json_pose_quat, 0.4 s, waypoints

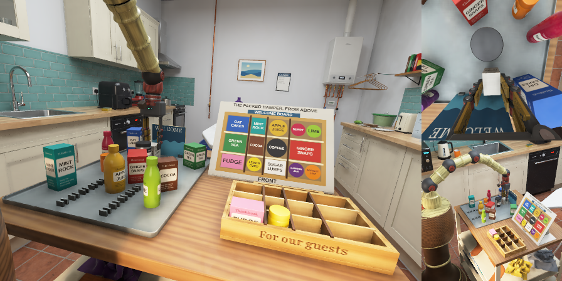R 785 61 70, 0 0 -100, -4 100 0, 41. Base. Camera 39 -360 288, 95 22 -22, 24 -97 7
{"arm": {"position": [0.785, 0.061, 0.070], "rotation": [0.002, 0.021, -1.000, 0.000], "gripper": 0.041}, "base": [0.000, 0.000, 0.000]}

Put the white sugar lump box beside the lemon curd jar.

{"arm": {"position": [0.778, 0.052, 0.169], "rotation": [0.001, 0.008, -1.000, 0.001], "gripper": 0.035}}
